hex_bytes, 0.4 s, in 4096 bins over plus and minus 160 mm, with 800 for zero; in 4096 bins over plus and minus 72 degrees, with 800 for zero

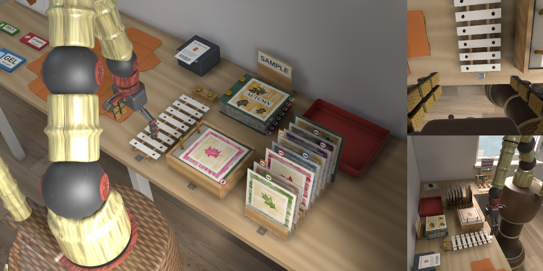R -295 1173 1092, -3 100 7, 77 7 -64, 132. Base. Camera 2075, -6 75 66, 100 8 0

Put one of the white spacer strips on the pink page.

7D683DB3B7987C77C8000800800800
